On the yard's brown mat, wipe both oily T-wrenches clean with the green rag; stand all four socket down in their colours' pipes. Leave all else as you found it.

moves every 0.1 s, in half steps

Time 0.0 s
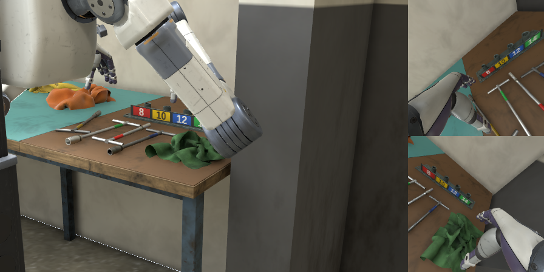C517 R492572568500600500551500586096t515488623i521606624m504606625r487607622l472604602e517571489 L425577628500600500449500414096t515512623i521394624m504394625r487393622l472396602e358582577

Lt500499500i500501500m500501500r500501500l500501500
R501502494498496500500 L513500491500504500500t500489501i500512501m500512500r500512500l500509505
R503506486496488499500 L531500475500510500500t500491501i500513501r500512500l500508504
R506510477492478500500 L556500457500516500500t500493501i500506500m500511500r500511500
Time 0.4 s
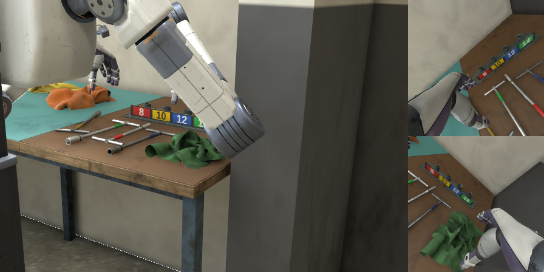C517 R493573566501600498545502589096t515488623i521606624m504606625r487607622l472604602e518570487 L430578625500600500445500416082t515503624i521406625m504405625r487404622l472404607e359582577

R508514469490470499500 L574502443500522500500t500495500i500503500l501504502
R509516465488466499500 L585502435500526500500t500494501i500502500m500501500
R507516463488466499500 L587502433500526500500t500485501i500508501m500502500e541494510
R507516463488466499500 L587500433500526500500t500496500i500503500e534486527
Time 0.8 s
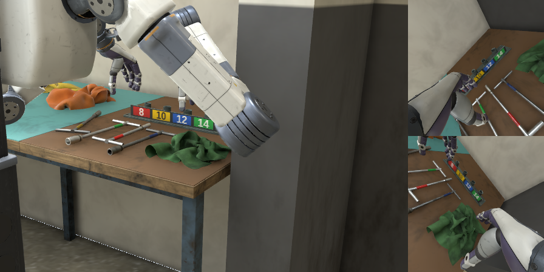C517 R494576559503599490525509596096t515488623i521606624m504606625r487607622l472604602e523566477 L446578613500600500432500426072t515496625i521410626m504408625r488408622l473406608e369582577

R508516461488466499500 L588500432500526500500t500492500i500505500m500504500e531476541
R513516458488466499500 L588502432499526498500t500507499i500496500m500499500e531468549
R516516453487466501500 L588506432499526498500i500496500e534462554
R519516449487466501500 L587512433498526500500m500498500e540458554
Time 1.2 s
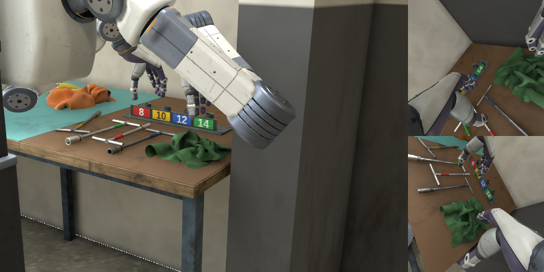C517 R498579548508598481496519598096t515488623i521606624m504606625r487607622l472604602e528558465 L467579596500600501418500443073t515497625i521409626m504408625r488408622l473406608e376576587

R520516445488464499500 L587518433498526500500e547458543
R525516442488466499500 L585526435498524500500e553476511
R529518435488466499500 L583534434499522498500e557494486
R529518433488466499500 L578538437499520498500
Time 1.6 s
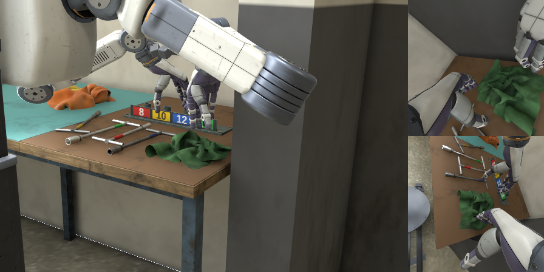C517 R503583534515596475471528591096t515488623i521606624m504606625r487607622l472604602e533543450 L485585582499600500409499458075t515498624i521408626m504408625r488408622l473406608e388570591

R529516433488466499500 L574542443500518498500
R527514441488470499500 L558538457500514498500
R523512452490476499500 L536528472500508498500
R518510461492480500500 L523518483499506498500
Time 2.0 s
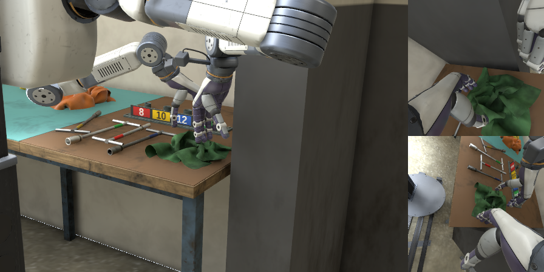C517 R509586522521593471453536581096t515488623i521606624m504606625r487607622l472604602e537518442 L496592574500600501406500467075t515498624i521408626m504408625r488408622l473406608e397571585

R515508465494480500500e522336536 L515512489
R514506470494484500500 L507506496
R514504477496490499500 L502502499500500500500
R508504485498494500500
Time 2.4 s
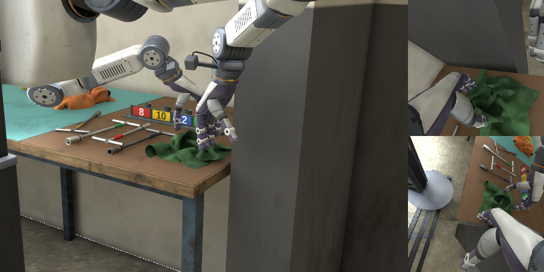C517 R512587516525592470445539574096t515488623i521606624m504606625r487607622l472604602e539493447 L498593573500600500405500468075t515498624i521408626m504408625r488408622l473406608e398571584

hold
R500500500
hold
hold
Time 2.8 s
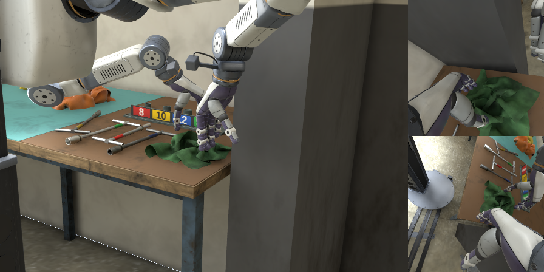C517 R512587516525592470444539573096t515488623i521606624m504606625r487607622l472604602e539492448 L498593573500600500405500468075t515498624i521408626m504408625r488408622l473406608e398571584

L500518500t500496500i500502500m500504500r500503500l500502501
L500536500t500495500i500504500m500505500r500505500l500504501
L498552500t500495500m500505500
L498556500t500495500i500504500m500505500r500505500l500507501
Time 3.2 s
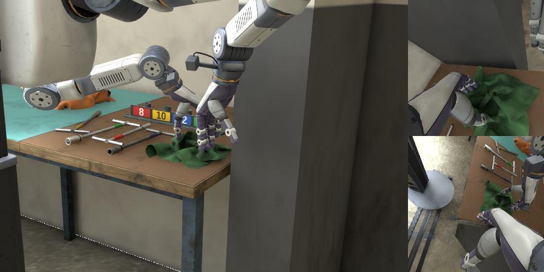C517 R512587516525592470445539574096t515488623i521606624m504606625r487607622l472604602e539492448 L498602573500600500405500468066t515493624i521412626m504413625r488412622l473411609e396573583

L500550500t500495500i500504500m500505500r500505500l500507500
L500536500t500495500i500504500m500505500r500505500l500506500
L500518500t500496500i500504500m500505500r500505500l500505500
Lt500496500i500504500m500505500r500505500l500506500
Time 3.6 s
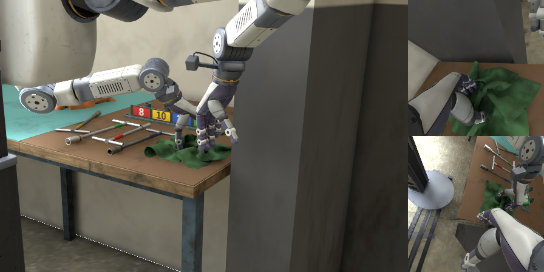C517 R512587516525592470445539574096t515488623i521606624m504606625r487607622l472604602e539492448 L498608573500600500405500468054t515488624i521417626m504420625r488419622l473419609e394575581

Lt500496500i500505500m500505500r500505500l500506500
Lt500496500i500505500m500505500r500505500l500505500
Lt500496500i500505500m500505500r500505500l500505500
Lt500496500i500505500m500505500r500505500l500505500
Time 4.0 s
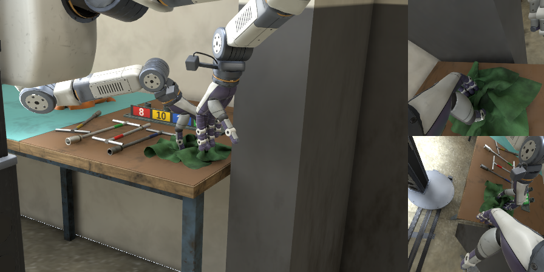C517 R512587516525592470445539574096t515488623i521606624m504606625r487607622l472604602e539492448 L498608573500600500405500468044t515483624i521423626m504426625r488425622l473427609e394575581

Lt500496500i500506500m500505500r500505500l500505500
Lt500496500i500506500m500505500r500505500l500505500
Lt500496500i500506500m500505500r500505500l500505500
Lt500495500i500506500m500505500r500505500l500505500
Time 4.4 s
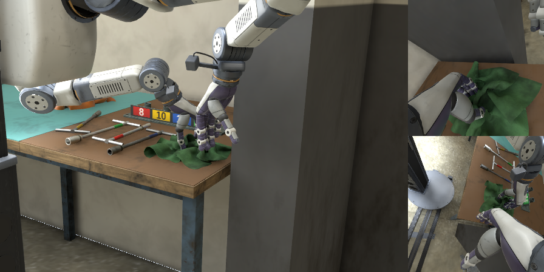C517 R512587516525592470445539574096t515488623i521606624m504606625r487607622l472604602e539492448 L498608573500600500405500468034t515479624i521430626m504432625r488431622l472432609e394575581

Lt500495500i500506500m500505500r500505500l500505500
Lt500495500i500506500m500505500r500505500l500505500
Lt500495500i500506500m500505500r500505500l500505500
Lt500495500i500506500m500505500r500505500l500505500
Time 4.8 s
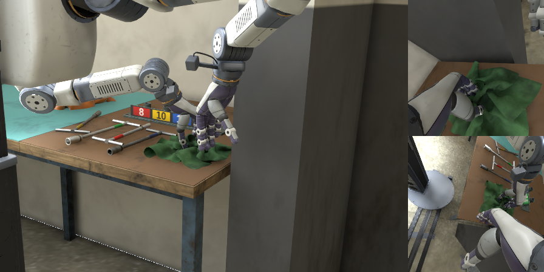C517 R512587516525592470445539574096t515488623i521606624m504606625r487607622l472604602e539492448 L498608573500600500405500468020t515473625i521438626m504439626r488438622l472439609e394575581

Lt500495500i500506500m500505500r500506500l500505500
Lt500495500i500506500m500506500r500506500l500505500
Lt500495500i500507500m500506500r500506500l500505500
Lt499494500i500507500m500506500r500506500l500505500
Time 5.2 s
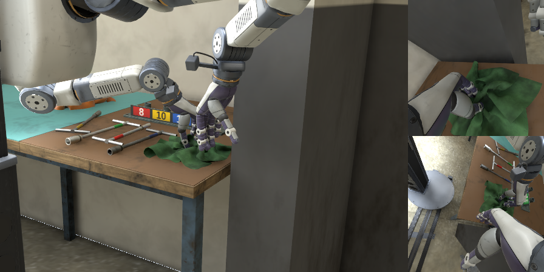C517 R512587516525592470445539574096t515488623i521606624m504606625r487607622l472604602e539492448 L498608573500600500405500468007t516467625i521446626m504446626r488445622l472446609e394575581

Lt499494500i500507499m500506500r500506500l500505500
Lt500494499i500507498m500506499r500506500l501505500
Lt500494499m500506499r500505499
L500498500t500493499m500504499
